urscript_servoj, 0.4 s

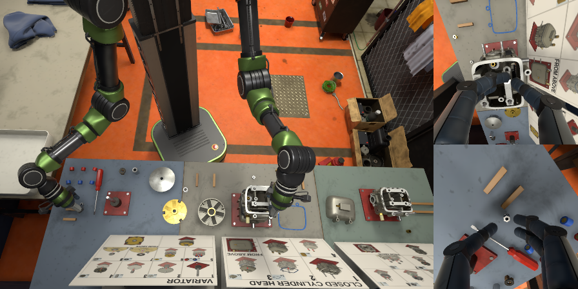R joints 68 11 82 40 -90 95, 324 -617 50, 0 0 -100, -94 -33 0, 25, tips 0 -22 145, 12 20 147, -12 20 147. L joints -16 38 75 17 -77 155, 706 16 256, 1 1 -100, 74 -67 0, 12, tips 0 17 147, 12 -2 142, -12 -22 147. Torso joints 712. Base. Camera 740 -253 1080, -34 23 -91, 48 88 4
servoj([1.1788, 0.1964, 1.4303, 0.7010, -1.5762, 1.6500]) # right
rq_move(204) # right
set_thumb([0.000, -0.022, 0.145]) # right
set_index([0.012, 0.020, 0.147]) # right
set_middle([-0.012, 0.020, 0.147]) # right
servoj([-0.2719, 0.6618, 1.3144, 0.2930, -1.3376, 2.6987]) # left
rq_move(231) # left
set_thumb([0.000, 0.017, 0.147]) # left
set_index([0.012, -0.002, 0.142]) # left
set_middle([-0.012, -0.022, 0.147]) # left
set_torso([0.712])
set_base([0.000, 0.000, 0.0000])

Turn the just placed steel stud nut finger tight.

servoj([1.1765, 0.1962, 1.4312, 0.6999, -1.5750, 1.6519]) # right
rq_move(202) # right
set_thumb([0.000, -0.022, 0.146]) # right
set_index([0.012, 0.021, 0.147]) # right
set_middle([-0.012, 0.021, 0.147]) # right
servoj([-0.2730, 0.6622, 1.3118, 0.2978, -1.3401, 2.7008]) # left
rq_move(211) # left
set_thumb([0.000, 0.020, 0.146]) # left
set_index([0.012, -0.019, 0.146]) # left
set_middle([-0.012, -0.018, 0.147]) # left
set_base([0.000, 0.000, -0.0003])
